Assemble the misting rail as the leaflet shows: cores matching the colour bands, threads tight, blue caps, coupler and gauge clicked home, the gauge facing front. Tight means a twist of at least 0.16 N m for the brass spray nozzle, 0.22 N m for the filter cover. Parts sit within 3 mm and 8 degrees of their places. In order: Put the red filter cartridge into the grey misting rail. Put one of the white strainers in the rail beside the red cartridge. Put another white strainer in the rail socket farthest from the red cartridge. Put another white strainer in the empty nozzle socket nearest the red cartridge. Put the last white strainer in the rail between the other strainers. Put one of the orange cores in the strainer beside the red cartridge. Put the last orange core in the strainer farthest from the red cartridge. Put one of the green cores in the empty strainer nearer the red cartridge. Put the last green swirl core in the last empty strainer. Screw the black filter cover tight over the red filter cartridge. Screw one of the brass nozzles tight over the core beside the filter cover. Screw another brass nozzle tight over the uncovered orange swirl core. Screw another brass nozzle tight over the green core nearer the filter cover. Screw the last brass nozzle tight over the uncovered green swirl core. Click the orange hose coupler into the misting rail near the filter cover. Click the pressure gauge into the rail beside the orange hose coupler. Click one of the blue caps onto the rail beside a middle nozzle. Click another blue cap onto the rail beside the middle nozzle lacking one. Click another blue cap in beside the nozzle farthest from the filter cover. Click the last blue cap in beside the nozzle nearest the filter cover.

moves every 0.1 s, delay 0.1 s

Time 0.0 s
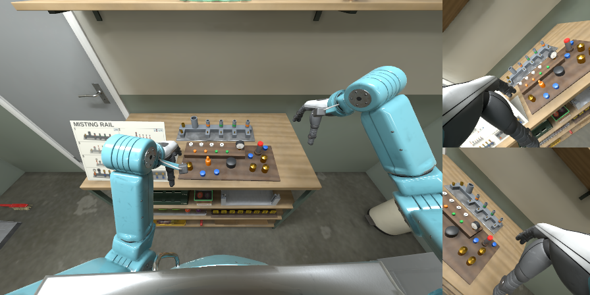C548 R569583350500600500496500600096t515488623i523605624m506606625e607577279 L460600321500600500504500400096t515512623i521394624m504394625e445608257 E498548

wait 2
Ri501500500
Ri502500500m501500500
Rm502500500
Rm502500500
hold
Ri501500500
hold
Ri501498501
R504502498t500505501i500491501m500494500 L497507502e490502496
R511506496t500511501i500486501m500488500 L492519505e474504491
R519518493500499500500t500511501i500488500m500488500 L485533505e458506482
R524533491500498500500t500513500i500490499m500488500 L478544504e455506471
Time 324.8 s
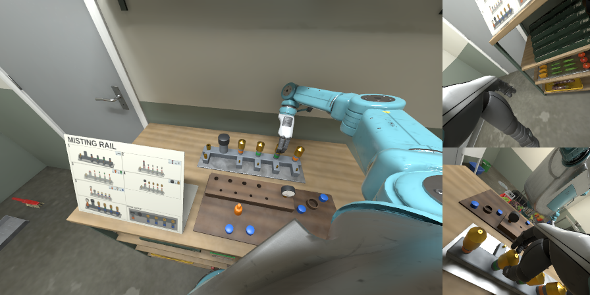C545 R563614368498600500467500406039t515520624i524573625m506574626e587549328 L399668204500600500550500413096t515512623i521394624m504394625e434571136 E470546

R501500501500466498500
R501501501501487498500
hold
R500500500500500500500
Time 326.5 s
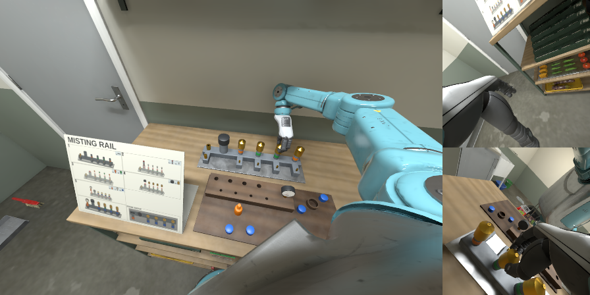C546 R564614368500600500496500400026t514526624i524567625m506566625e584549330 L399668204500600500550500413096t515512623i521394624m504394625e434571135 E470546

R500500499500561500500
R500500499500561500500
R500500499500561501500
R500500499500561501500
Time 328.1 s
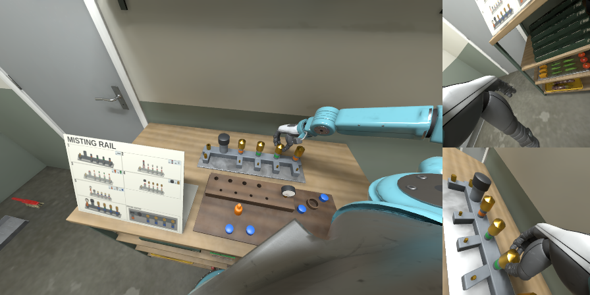C545 R564614368500600499468501595025t514527624i524567625m505567625e618535297 L399667204500600500550500413096t515512623i521394624m504394625e434571135 E470546

R499500500500548499500
R499500500500557499500
R499500500500561499500e472520539
R499500500500561499500
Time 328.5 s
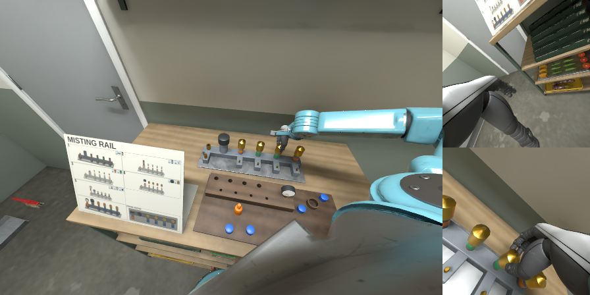C545 R564614368499600500534500594025t514527624i524567625m505567625e613540306 L399667204500600500550500413096t515512623i521394624m504394625e434571135 E470546

R499500500500561499500
R499500500499558499500
R500499499499546499500t508525492
R500499499499531499500
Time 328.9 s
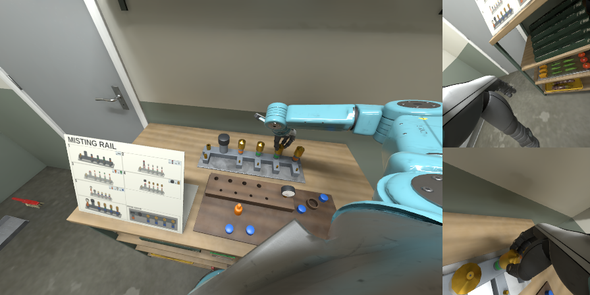C545 R564614369499600501594500535025t510527624i524566625m506567625e599548320 L399668205500600500550500413096t515512623i521394624m504394625e434571136 E470546

R500499498499516499500t512525492m500487495
R500499498499506500500
Rt514525492i497488496
hold
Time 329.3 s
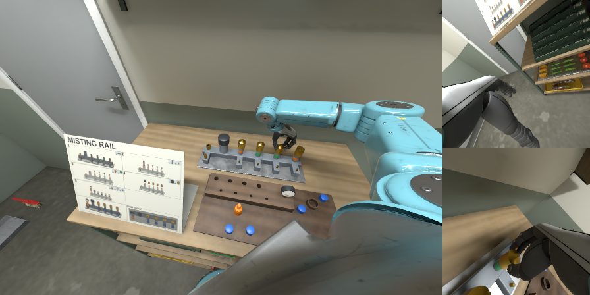C546 R564614369500600500600500508024t509527623i525566625m507567625e594550323 L399668204500600500550500413096t515512623i521394624m504394625e434571135 E470546

Rt510517496i498492498m499491497
Rt502504500i499498500m500498500
Rt500499500i500501500m500501500
Rt500499500i500501500m500501500
R500497499t500499499i500501499m500502499
R500488500t500498500i500502500m500503500
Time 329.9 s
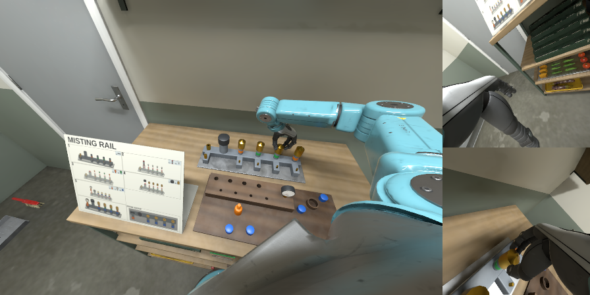C545 R564614368500600500600500508028t509525624i525568625m507569625e594550324 L399668204500600500550500413096t515512623i521394624m504394625e434571136 E470546

R499477500t502494500i499505500m500506500
R497468498500498500500t504494500i499506500m500504500
R492466495500494500500t505496500i499504500e502482501
R482470489500491500500e498475504
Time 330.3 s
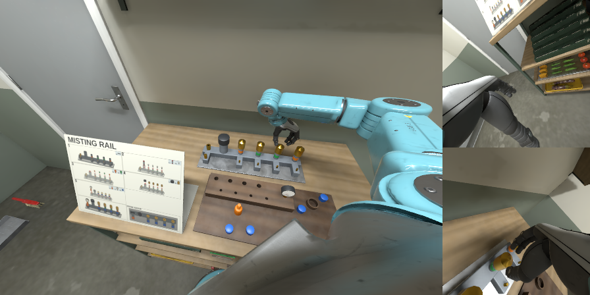C545 R563605368500600500600500508037t510521624i525573625m507574625e595548323 L399668204500600500550500413096t515512623i521394624m504394625e434571136 E470546

R472479482500489500500e493475507
R462492475499485500500t502500500e486487510
R457505472499482500500e481499512
R457516471500481500500e478505513
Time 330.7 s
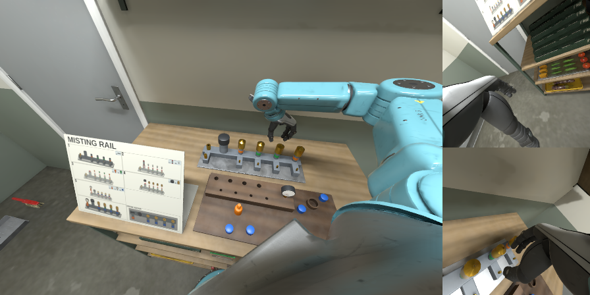C545 R552596361500600500597500525040t514519624i524574625m507574625e593539326 L399668204500600500550500413096t515512623i521394624m504394625e434571136 E470546

R459524473500482500500
R462531476499483500500
R469535480499485500500
R480533486500489501500
